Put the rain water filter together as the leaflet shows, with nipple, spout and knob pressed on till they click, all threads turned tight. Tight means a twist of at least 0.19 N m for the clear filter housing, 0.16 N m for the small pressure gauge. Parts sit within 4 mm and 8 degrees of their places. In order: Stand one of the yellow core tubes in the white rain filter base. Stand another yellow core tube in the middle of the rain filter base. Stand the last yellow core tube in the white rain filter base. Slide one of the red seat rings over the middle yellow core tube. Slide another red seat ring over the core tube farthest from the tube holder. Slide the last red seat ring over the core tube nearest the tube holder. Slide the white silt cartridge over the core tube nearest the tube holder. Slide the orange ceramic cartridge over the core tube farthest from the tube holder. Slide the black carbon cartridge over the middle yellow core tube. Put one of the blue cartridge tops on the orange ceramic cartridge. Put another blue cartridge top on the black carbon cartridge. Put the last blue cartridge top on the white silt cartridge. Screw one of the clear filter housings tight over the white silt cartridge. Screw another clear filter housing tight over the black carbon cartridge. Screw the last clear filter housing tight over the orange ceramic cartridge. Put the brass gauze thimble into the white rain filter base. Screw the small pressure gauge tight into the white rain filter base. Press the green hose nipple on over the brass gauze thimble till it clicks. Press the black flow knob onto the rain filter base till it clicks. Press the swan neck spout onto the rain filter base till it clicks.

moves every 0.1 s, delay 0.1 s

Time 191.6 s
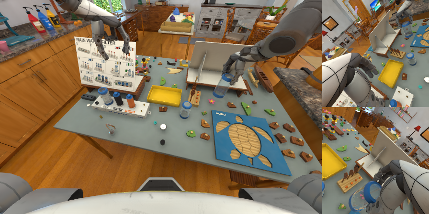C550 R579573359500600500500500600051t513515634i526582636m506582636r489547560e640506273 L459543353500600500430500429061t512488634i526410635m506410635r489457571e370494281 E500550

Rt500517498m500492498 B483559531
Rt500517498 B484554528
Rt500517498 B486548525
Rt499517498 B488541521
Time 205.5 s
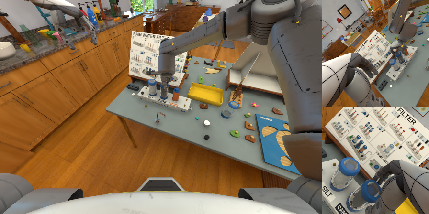C550 R506610389503600503507497600064t512511634i526591636m507591635r489543571e569512331 L425539364500600500430500429061t512488634i526410635m506410635r489457571e362501272 E500550

hold
hold
hold
hold
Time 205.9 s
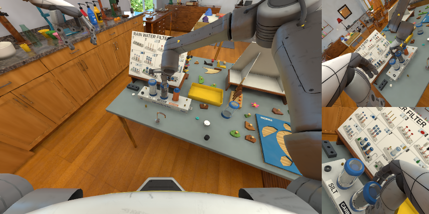C550 R506609390501600500500500600064t512511634i526591636m507591635r489543571e573513331 L424539364500600500430500429061t512488634i526410635m506410635r489457571e363501272 E500550

R502500500
R503500500
hold
hold
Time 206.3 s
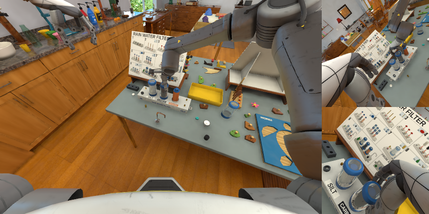C550 R506610390500600500500500600064t512511634i526591636m507591635r489543571e573513331 L425539364500600500430500429061t512488634i526410635m506410635r489457571e362501272 E500550

hold
Rt500501500m500499500
R501500499t501505500i500496499m500496500
Rm500495500
Rt501505500i500495500m500495500
Rt500499500i500495500m500495500
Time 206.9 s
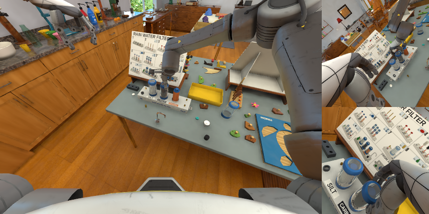C550 R506610390500600500500500600057t513514634i526588635m507587635r489543571e573513331 L425539364500600500430500429061t512488634i526410635m506410635r489457571e362501272 E500550

R501499498500504500500t500499500i500495500m500495500
R501499498500522500500i500495500m500495500
R500498498500541500500i500501500m500495500
R500498498501551500500i500501500m500495500
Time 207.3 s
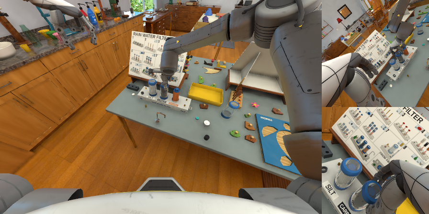C550 R506610390500600500513500599053t512513634i526583635m506581635r489543571e570513331 L424539364500600500430500429061t512488634i526410635m506410635r489457571e362501272 E500550

R500499498501553500500t500506500i500498500m500498500e452514506
R500499498500554500500t501516498i499492499m500495498r500501498
R500499498500550499500t502526496i499488498m500491496r500500497
R500499498500532499500t502527495i499489498m500489496r500500497
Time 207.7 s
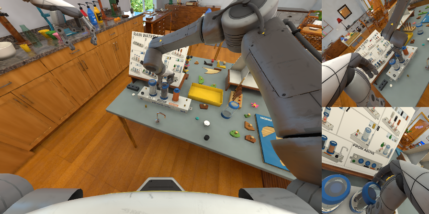C550 R506610390499600500578500562051t512513634i526581635m507580636r489544570e552518334 L425539364500600500430500429061t512488634i526410635m506410635r489457571e362502272 E500550

Rt502526496r500500497
Rt502525496r500500497
Rt502525496r500500497
Rt501519498i498492499m499492498
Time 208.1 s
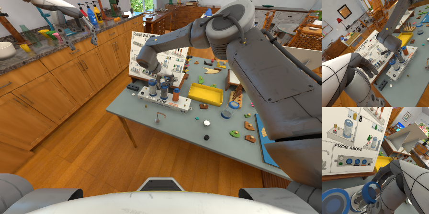C550 R506610389500600500592500539050t513514634i526581635m507580635r489544566e546522334 L425539364500600500430500429061t512488634i526410635m506410635r489457571e362502273 E500550

Rt500506500i499497500m500497500r500500501
R501498500t500499500i500501500m501500500r500500502
R501498500m500501500
Ri500501500
Rt500500499i500501500m500501500
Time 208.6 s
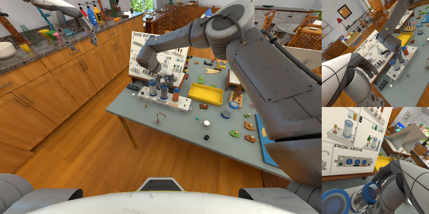C550 R506610390500600500592500538054t512512634i526583635m507581636r489544567e546522334 L425539364500600500430500429061t512488634i526410635m506410635r489457571e362502272 E500550

R501497499t500498500i500503500m500503500
R503488498t499495500i500507500m500509499r500500502
R509480496500499500500t499494500i500509500m500512499r500500503
R526479490500496500500t500497500i499507500m500508500r500500503
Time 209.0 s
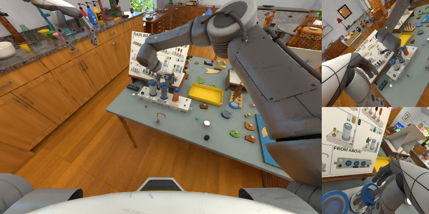C550 R507607389500600500592500538063t512509634i526588635m507588635r489544568e547521334 L425539364500600500430500429061t512488634i526410635m506410635r489457571e362502272 E500550

R542483484500492500500t500501500r500500502
R552487481500490501500r500500502
R554490481499489501500
R553492480499489500500
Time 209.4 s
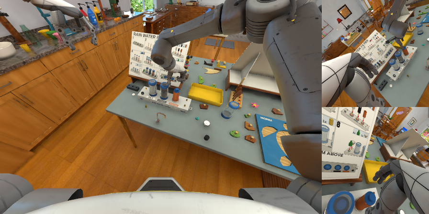C550 R524600383499600501587500549069t512508634i525593635m507594635r489543571e564510331 L425539364500600500430500429061t512488634i526410635m506410635r489457571e362502272 E500550

R551493480499488499500
R551494480500487499500e549485478
R553495480500487500500e550487474
R554496480499487500500
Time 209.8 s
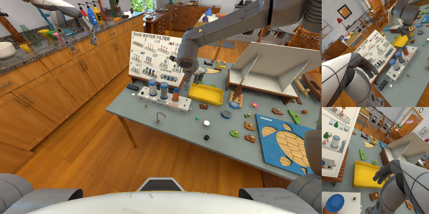C550 R546598375500600501576499565069t512508634i525593635m507594635r489544571e588502322 L424539364500600500430500429061t512488634i526410635m506410635r489457571e362502272 E500550

R554497480499487500500
R553498481500487500500
R553499481500487499500
R553499480500488499500
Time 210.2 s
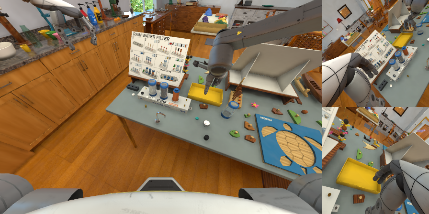C550 R569597367500600501562500579069t512508634i525593635m507594635r489544571e611499308 L424539365500600500430500429061t512488634i526410635m506410635r489457571e362502272 E500550

R552500480499488500500e545506452
R552501480499488500500e542509449
R552502480500489500500e541518447
R552504480500490500500e538524445
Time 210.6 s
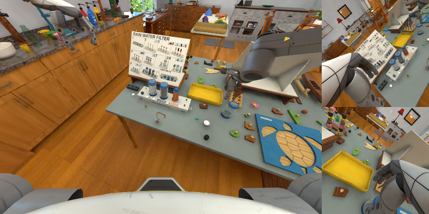C550 R591597359500600500546500589069t512508634i525593635m507594635r489544571e632502286 L424539365500600500430500429061t512488634i526410635m506410635r489457571e362502273 E500550

R550506482500490500500
R537511489500493500500
R521515496500496500500
R508511499
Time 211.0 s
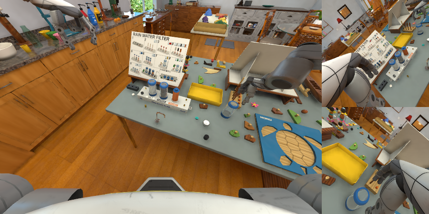C550 R609601354500600500535500594069t512508634i525593635m507594635r489544571e644511266 L424538365500600500430500429061t512488634i526410635m506410635r489457571e361502273 E500550

hold
hold
hold
hold
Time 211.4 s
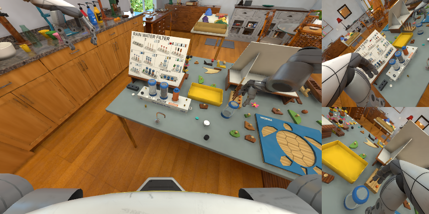C550 R611603354500600500534500594069t512508634i525593635m507594635r489544571e645512265 L424539365500600500430500429061t512488634i526410635m506410635r489457571e362501273 E500550

hold
R499499500
R497499500
hold
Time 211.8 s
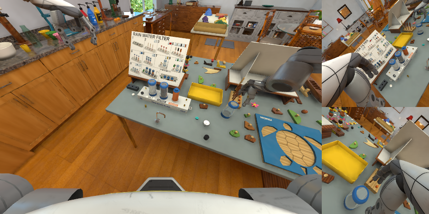C550 R611603354500600500534500594069t512508634i525593635m507594635r489544571e645512265 L424539365500600500430500429061t512488634i526410635m506410635r489457571e362502273 E500550

hold
hold
R497507502
R495516506
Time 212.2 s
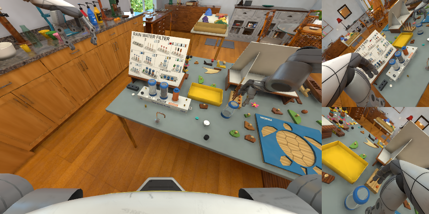C550 R610603354500600500534500594069t512508634i525593635m507594635r489544571e645512266 L424539365500600500430500429061t512488634i526410635m506410635r489457571e362502273 E500550

R496522507
R496523505
R497522502
R499519499501500499500
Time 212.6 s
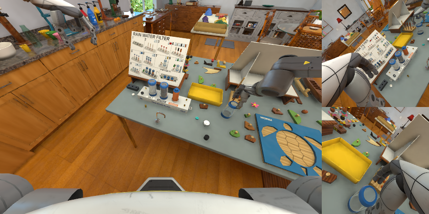C550 R608613357500600500534501594069t512508634i525593635m507594635r489544571e643513273 L424539365500600500430500429061t512488634i526410635m506410635r489457571e362501273 E500550

R500515498
R500510499
R500505499
R500501499
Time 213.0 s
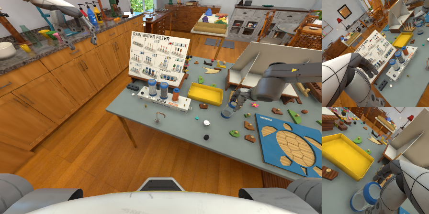C550 R608619357500600500534500594069t512508634i525593635m507594635r489544571e642515278 L424539365500600500430500429061t512488634i526410635m506410635r489457571e362502273 E500550

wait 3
R500500499t500503500i500498500m500498500
Rt501506500i500495500m500495500
Ri500495500m500495500
Rt501505500i500495500m500495500
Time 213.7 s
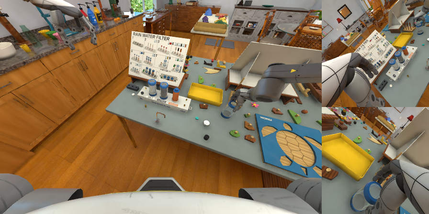C550 R608620357500600500534500594064t512511634i525591635m507591635r489544571e642515278 L424539365500600500430500429061t512488634i526410635m506410635r489457571e362501273 E500550

Rt501504500i500495500m500495500
Rt501504500i500495500m500495500
Rt500499500i500499500m500495500
Rt500502500i500499500m500499500
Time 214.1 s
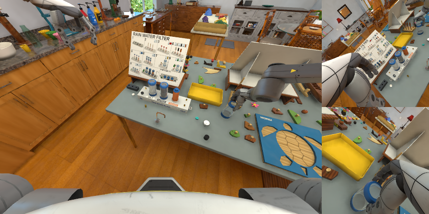C550 R608620357500600500534500594054t513515634i525585635m507585635r489544571e642515278 L424539365500600500430500429061t512488634i526410635m506410635r489457571e362501273 E500550

Rt501509500i500497500m500497499r500500498
R499498499t501516498i500494499m500495498r500500497
R495490500t501516498i499492499m500493498r500500497
R488480502t501516498i499490499m500491498r500500497
